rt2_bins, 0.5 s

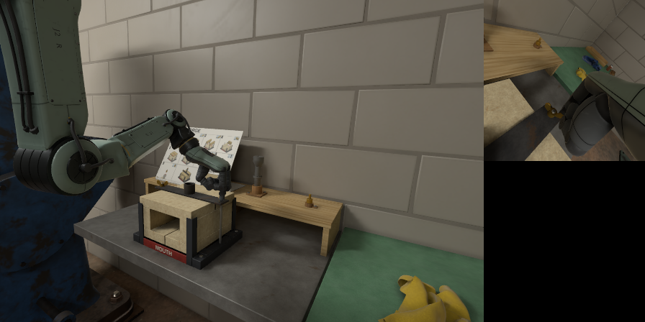R 488 62 978, 6 -6 -100, 59 -80 8, 0, tips 28 53 96, 21 70 152, 8 52 90, -13 48 80. Base. Camera 27 -512 1222, 69 70 -17, 72 -69 4

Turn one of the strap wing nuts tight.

0 129 130 127 128 129 113 255 128 128 128 128 128 128 128 128 128 128 128 128 128 128 128
